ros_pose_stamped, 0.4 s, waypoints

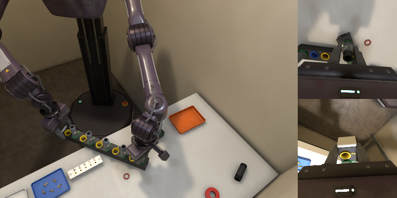R 550 -1 31, 8 23 -97, -94 34 0, 45. L 675 323 75, 0 0 -100, 70 -72 0, 30. Camera 1006 301 820, -64 5 -77, -1 100 7
right_pose: {position: {x: 0.5502, y: -0.0009, z: 0.0307}, orientation: {x: -0.568, y: 0.814, z: 0.071, w: 0.100}}
right_gripper: {position: 0.0449}
left_pose: {position: {x: 0.6752, y: 0.3230, z: 0.0750}, orientation: {x: -0.926, y: -0.377, z: 0.001, w: 0.001}}
left_gripper: {position: 0.0303}

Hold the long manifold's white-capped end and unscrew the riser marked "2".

right_pose: {position: {x: 0.5500, y: -0.0011, z: 0.0308}, orientation: {x: -0.570, y: 0.813, z: 0.071, w: 0.098}}
right_gripper: {position: 0.0348}
left_pose: {position: {x: 0.6753, y: 0.3232, z: 0.0747}, orientation: {x: -0.983, y: -0.181, z: 0.001, w: 0.001}}
left_gripper: {position: 0.0003}
